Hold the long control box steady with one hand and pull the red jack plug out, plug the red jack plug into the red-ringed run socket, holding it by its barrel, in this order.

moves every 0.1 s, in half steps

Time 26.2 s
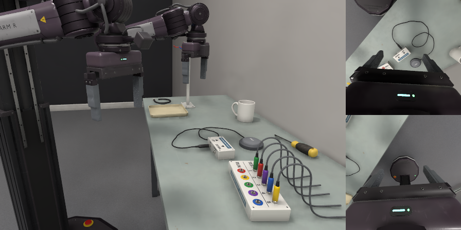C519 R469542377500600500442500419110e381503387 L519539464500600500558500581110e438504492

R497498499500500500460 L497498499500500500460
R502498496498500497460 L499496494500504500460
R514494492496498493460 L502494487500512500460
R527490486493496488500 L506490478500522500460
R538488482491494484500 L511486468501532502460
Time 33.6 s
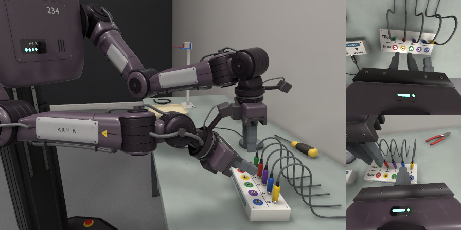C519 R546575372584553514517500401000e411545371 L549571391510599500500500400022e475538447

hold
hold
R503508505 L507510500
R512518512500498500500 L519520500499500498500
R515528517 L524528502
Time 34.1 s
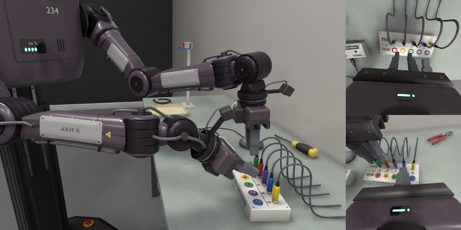C519 R548578373584553514517499402000e412543372 L552574391511599500500500400022e477537447

R516532519 L524534502
R512536516 L522536501
R507536512502498499500 L519536500
R500534507 L512534500
R499526505500500500500 L507530500
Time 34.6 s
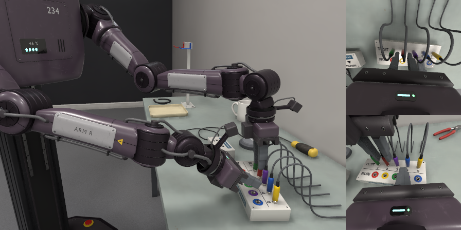C519 R552588377583553516518500402000e418539374 L558584391510599500500500400022e481533448

R498520504 L501522502
R497514502 L498516501
R496506500 L498510501
R495508499
L497500499
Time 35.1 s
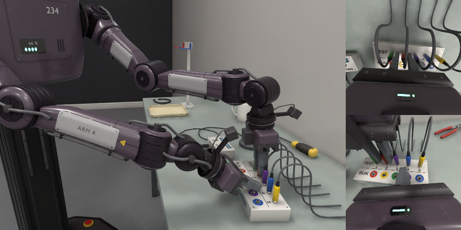C519 R553590377584552515518500402000e420537375 L558588391511599500500500400022e481532448

hold
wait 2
R490512499
R490516499
R488522500
R487528498 L498498501
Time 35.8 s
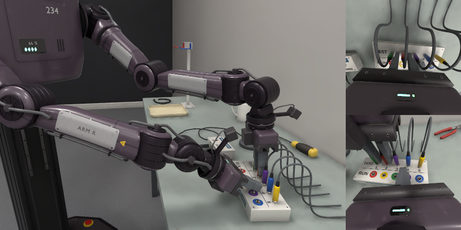C519 R553590377585551515518500402000e420537375 L558588391511599500500500400022e481532448

R487534498
R485540497
R485544497
hold
hold
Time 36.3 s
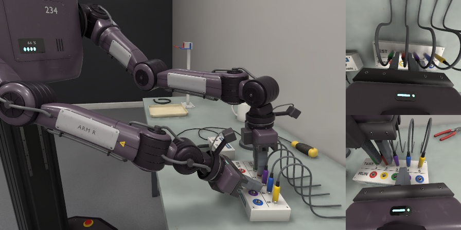C519 R553590377586548516518499402000e421535376 L558588391511599500500500400022e482531448

L502502499500500500478
R482548497
R480550498 L499500498
R480552498
hold
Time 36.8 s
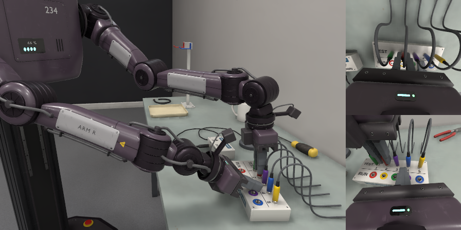C519 R553590377587548516518499402000e421535376 L558588391511599499500499400012e482531447

R480554498
hold
R477554497
hold
hold
L500496500
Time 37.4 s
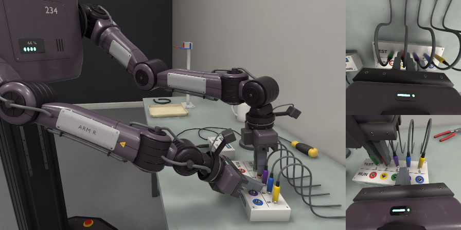C519 R553590377587547516518499402000e421535376 L558588391511599499500500400012e482531447

L500492500
L500490500
L500488500
L499486498
L499484498
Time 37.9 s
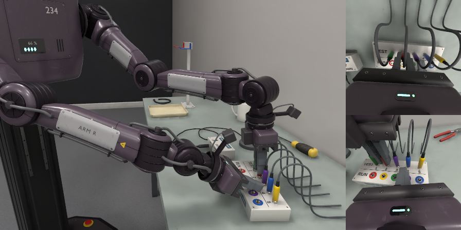C519 R553590377587547516518499402000e421535376 L558587391511599500500500400012e481532448

hold
L499484498
hold
L500484500
L500484500
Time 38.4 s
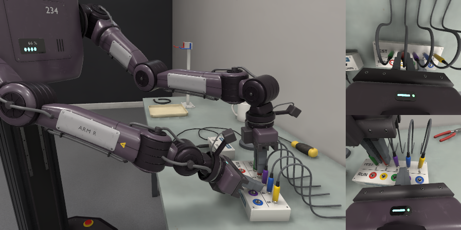C519 R553590377587547516518499402000e421535376 L558587391511599500500500400012e481532448

L499484498
L499484498
L499482498
hold
L502484499
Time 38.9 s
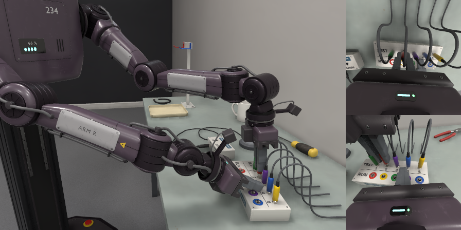C519 R554590377587547516518499402000e421535376 L558586391511599500500500400012e481532448

L502484499
L502484499
L501484497
L502492499
L500494500
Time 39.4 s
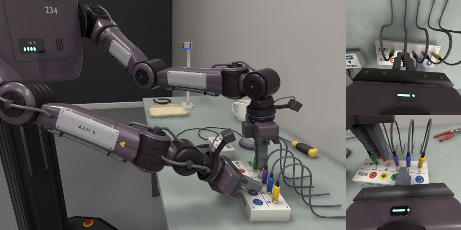C519 R553590377587547516518499402000e421535376 L558582391511599500500500400012e482531447

L500496500
L500494500
R479556496 L502488499
L502482499
L500480500
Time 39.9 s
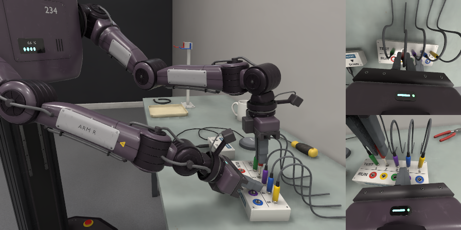C519 R553590377587547516518499402000e422535376 L558579391511599499500499400012e482531447

L500484500
L502488499
hold
hold
hold
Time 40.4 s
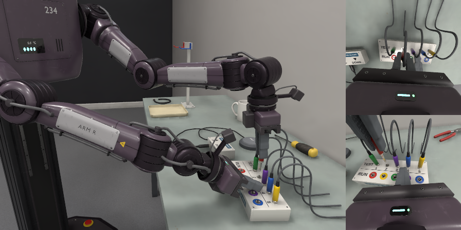C519 R553590377587547516519499402000e422535376 L558576391511599499500500400012e482530447

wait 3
L504502500
L506504499
L506504499
hold
hold
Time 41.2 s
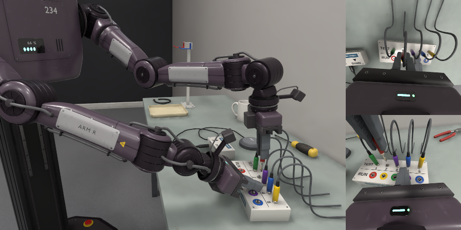C519 R553590377587547516518499402000e422535376 L559576391511599499500499400012e483529446

L494502506
L485502514
L475502521
L470504527500498500500
L470508527
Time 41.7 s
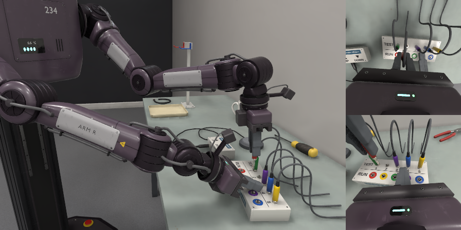C519 R553590377587547516518499402000e422535376 L554576396512599499500499400012e478538450

L474510522
L483512515
L491512508
L496510505
L500506500
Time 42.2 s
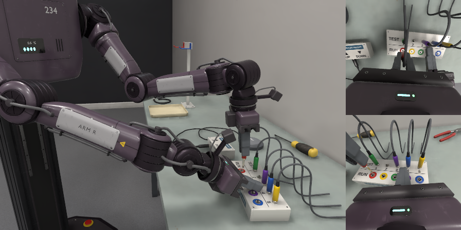C519 R553590377587547516518499402000e422535376 L549579400511599499501499400012e473543452

hold
hold
hold
L498504501
L496504500
L497508499
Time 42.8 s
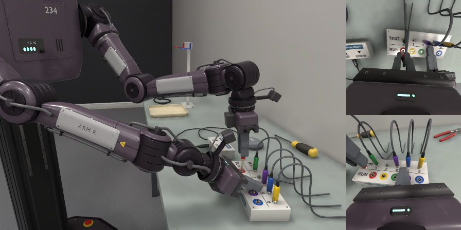C519 R553590377587547516518499402000e422535376 L548579400511599499501499400012e473544453

L502510499
L502516499
L502520499
L502528499
L502530499502500499500
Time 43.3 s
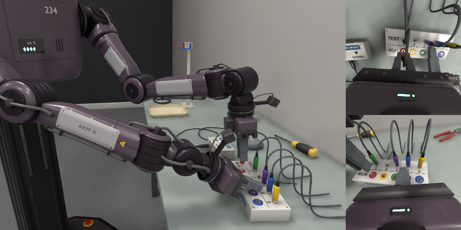C519 R553590377587547516518499402000e422535376 L548583400511599499501499400012e472544453

L502534499
L502536499
L503540501
L503538501
R482558497 L503530501
